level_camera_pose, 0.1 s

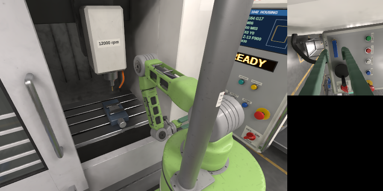R 369 617 764, 89 0 46, 0 -100 0, 50. Camera 1596, 0 51 86, 100 0 0
R592654441589500546500400500050

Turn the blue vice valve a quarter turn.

R594654442589500546500400500040
